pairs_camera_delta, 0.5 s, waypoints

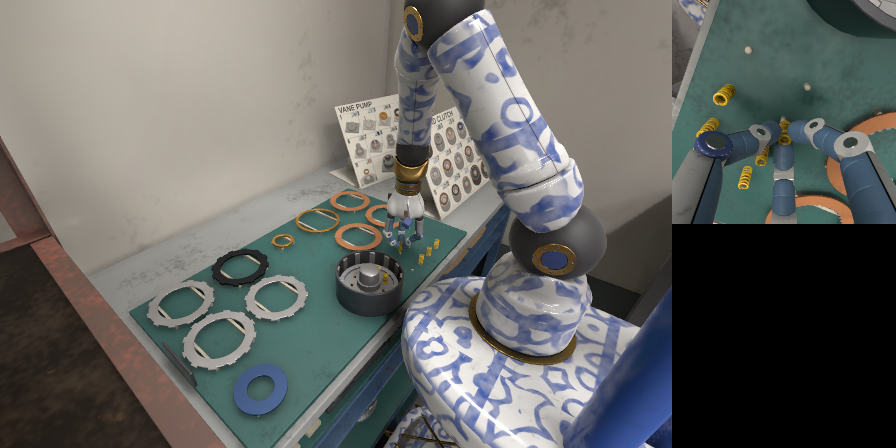R 168 46 865, 1 84 55, -78 -34 52, 7, tips 0 -11 147, 10 6 146, -10 6 147. Base. Camera 562, -1 -84 -54

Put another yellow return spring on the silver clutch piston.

position x=-21 y=-16 z=-70 rotation rx=-1.5 ry=+0.7 rz=-1.2 grip=-7 thumb thumb_x=+0 thumb_y=+5 thumb_z=-2 index index_x=-7 index_y=-4 index_z=-4 middle middle_x=+6 middle_y=-3 middle_z=-4 | base forward=+0 left=+0 turn_left=+0.0
